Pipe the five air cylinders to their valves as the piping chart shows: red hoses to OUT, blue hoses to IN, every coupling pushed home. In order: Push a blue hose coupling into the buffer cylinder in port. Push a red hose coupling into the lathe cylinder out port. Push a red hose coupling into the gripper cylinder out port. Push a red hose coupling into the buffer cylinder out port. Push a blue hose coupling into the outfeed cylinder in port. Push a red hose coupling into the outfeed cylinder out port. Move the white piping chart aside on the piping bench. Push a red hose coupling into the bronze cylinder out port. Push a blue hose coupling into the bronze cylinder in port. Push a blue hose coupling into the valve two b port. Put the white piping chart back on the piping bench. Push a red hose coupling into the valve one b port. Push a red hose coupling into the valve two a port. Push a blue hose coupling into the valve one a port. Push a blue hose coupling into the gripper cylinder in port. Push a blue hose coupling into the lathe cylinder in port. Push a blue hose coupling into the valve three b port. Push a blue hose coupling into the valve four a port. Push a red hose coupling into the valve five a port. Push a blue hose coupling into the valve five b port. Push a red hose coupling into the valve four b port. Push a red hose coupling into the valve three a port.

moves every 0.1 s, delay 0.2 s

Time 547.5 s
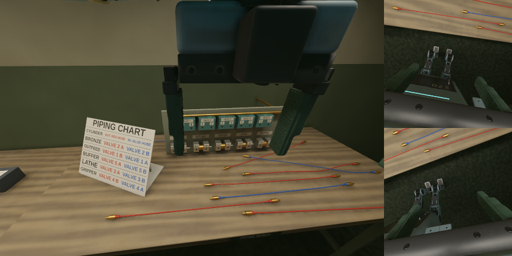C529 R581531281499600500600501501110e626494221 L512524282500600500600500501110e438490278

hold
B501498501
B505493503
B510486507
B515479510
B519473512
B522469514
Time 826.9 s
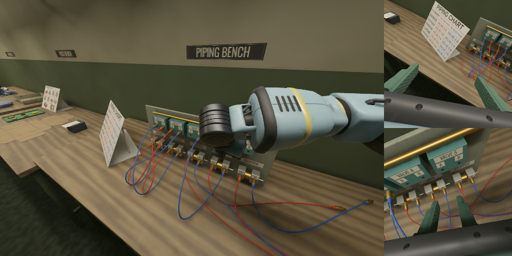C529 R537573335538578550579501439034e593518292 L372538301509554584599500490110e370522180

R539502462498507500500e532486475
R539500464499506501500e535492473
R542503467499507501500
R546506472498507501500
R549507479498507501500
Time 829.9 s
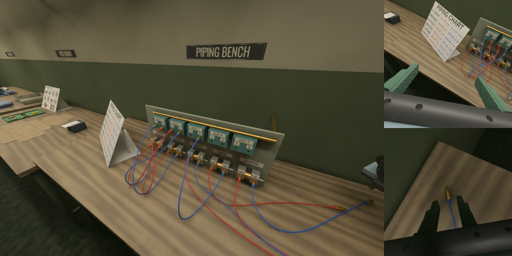C529 R688618330549587512523501403034e640548254 L372538301509554584599500490110e370522179

R499513503
hold
R499501501500500500500
hold
R499502501500500500496
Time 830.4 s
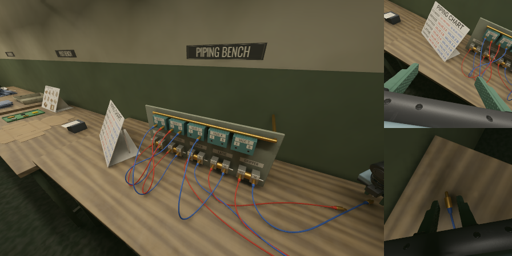C529 R690626332549586513523502403034e639551257 L372538301509554584599500490110e370522179

R499508502499500500500
R499516502498500500500
R500518502
R500516501
R500510500
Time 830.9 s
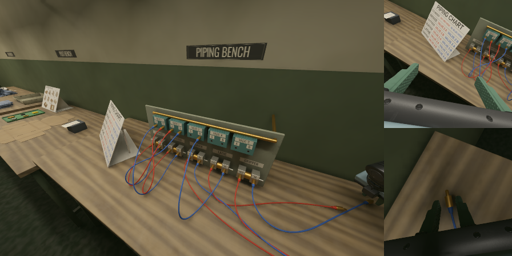C529 R689631332549587511523500403030e637554260 L372538301509554584599500490110e370522179

R500505500
hold
hold
R500500500500500500470
hold
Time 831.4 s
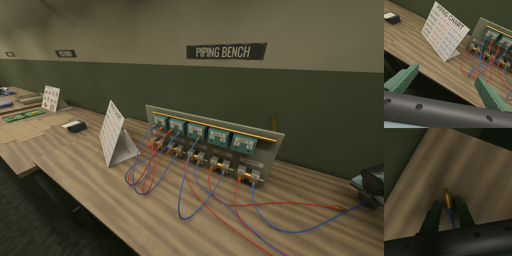C529 R689635333549587511522500403030e636556261 L372538301509554584599500490110e370522179

hold
hold
hold
hold
R500489500
R498477500
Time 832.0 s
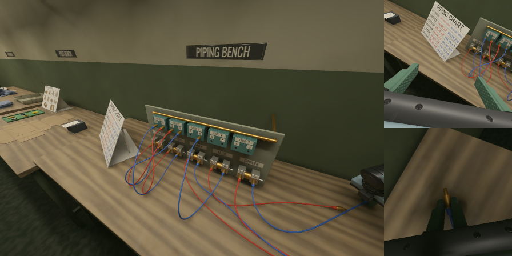C529 R689635333549587511522500403015e636555261 L372538301509554584599500490110e370522179

R488467497500499500500
R477464492500497500500
R465470489500495500500
R456480486500495500500
R451486485499494500500
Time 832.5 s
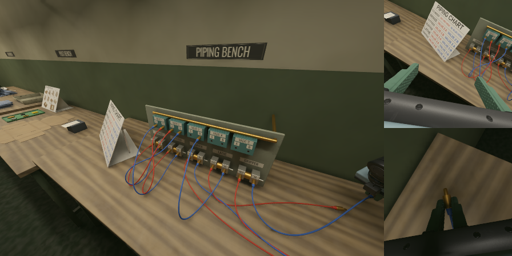C529 R680620330548586514527500404015e642549249 L372538301509554584599500490110e370522179

R450488485499494500500
R451489485500494501500
R451489485500494501500
R450489484499494500500
R450489485499494500500
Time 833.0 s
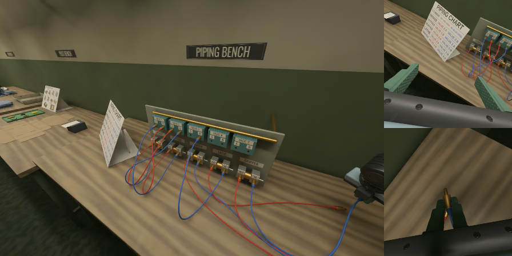C529 R653612321546586519538501407015e645549237 L372538301509554584599500490110e370522179

R450489485499494501500
R450490484499494501500
R450489484499493500500e500493506
R450489485499493500500
R450489485500494501500
